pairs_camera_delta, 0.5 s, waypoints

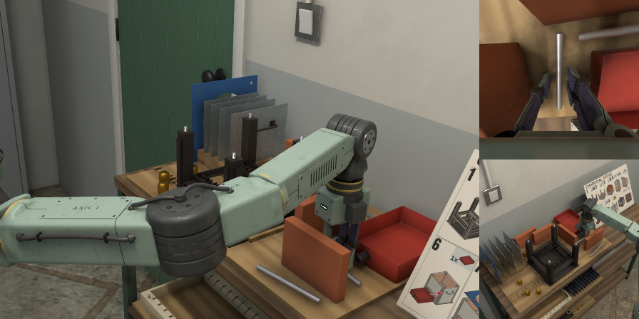R 179 186 1035, -4 92 39, 85 -17 49, 28. Base. Camera 600, 4 -92 -39

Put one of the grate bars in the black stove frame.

position x=+0 y=+2 z=+1 rotation rx=+0.1 ry=+0.0 rz=+0.0 grip=-28
